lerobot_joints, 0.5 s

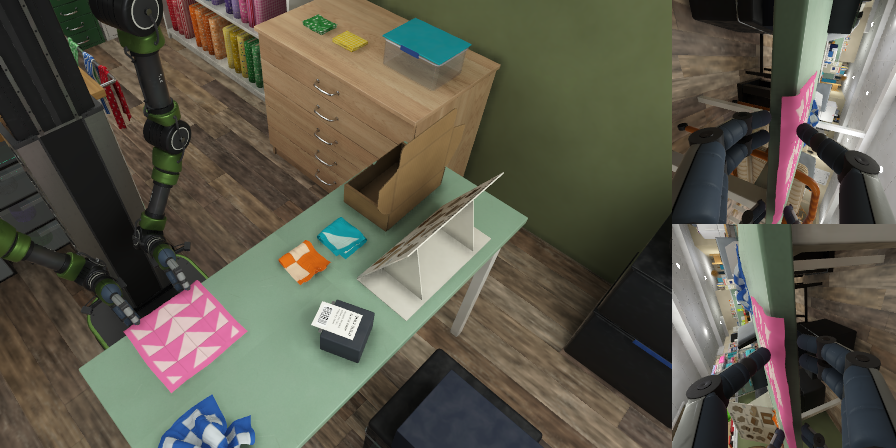R joints -60 -19 55 -128 -90 -29, 356 -137 -4, 95 5 -32, -32 1 -95, 28, tips 0 -23 145, 12 22 146, -12 23 146. L joints -76 -6 45 -118 -96 -36, 359 23 -3, 95 -9 -31, 31 -1 95, 27, tips 0 22 145, 12 -22 146, -12 -22 146. Torso joints 723. Base. Camera 1181 -232 1204, -44 47 -77, 71 70 2
{"right_j1.pos": -60.3, "right_j2.pos": -19.2, "right_j3.pos": 55.2, "right_j4.pos": -127.9, "right_j5.pos": -90.4, "right_j6.pos": -28.6, "right_grip.pos": 22, "right_thumb_x.pos": 0.0, "right_thumb_y.pos": -22.7, "right_thumb_z.pos": 145.0, "right_index_x.pos": 11.5, "right_index_y.pos": 21.9, "right_index_z.pos": 146.2, "right_middle_x.pos": -11.5, "right_middle_y.pos": 22.9, "right_middle_z.pos": 146.1, "left_j1.pos": -75.8, "left_j2.pos": -6.2, "left_j3.pos": 45.4, "left_j4.pos": -117.7, "left_j5.pos": -95.9, "left_j6.pos": -35.7, "left_grip.pos": 21, "left_thumb_x.pos": 0.0, "left_thumb_y.pos": 22.0, "left_thumb_z.pos": 145.4, "left_index_x.pos": 11.5, "left_index_y.pos": -21.6, "left_index_z.pos": 146.5, "left_middle_x.pos": -11.5, "left_middle_y.pos": -21.8, "left_middle_z.pos": 146.4, "t1.pos": 723.1, "forward.pos": 0.0, "left.pos": 0.0, "turn_left.pos": 0.0}

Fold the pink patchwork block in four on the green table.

{"right_j1.pos": -60.5, "right_j2.pos": -20.5, "right_j3.pos": 58.1, "right_j4.pos": -127.7, "right_j5.pos": -89.6, "right_j6.pos": -29.9, "right_grip.pos": 11, "right_thumb_x.pos": 0.0, "right_thumb_y.pos": -15.3, "right_thumb_z.pos": 145.0, "right_index_x.pos": 11.5, "right_index_y.pos": 15.3, "right_index_z.pos": 147.1, "right_middle_x.pos": -11.5, "right_middle_y.pos": 16.4, "right_middle_z.pos": 147.0, "left_j1.pos": -76.0, "left_j2.pos": -7.7, "left_j3.pos": 48.8, "left_j4.pos": -117.8, "left_j5.pos": -95.1, "left_j6.pos": -37.6, "left_grip.pos": 11, "left_thumb_x.pos": 0.0, "left_thumb_y.pos": 16.1, "left_thumb_z.pos": 145.5, "left_index_x.pos": 11.5, "left_index_y.pos": -15.7, "left_index_z.pos": 146.5, "left_middle_x.pos": -11.5, "left_middle_y.pos": -15.3, "left_middle_z.pos": 146.9, "t1.pos": 723.1, "forward.pos": 0.0, "left.pos": 0.0, "turn_left.pos": 0.0}
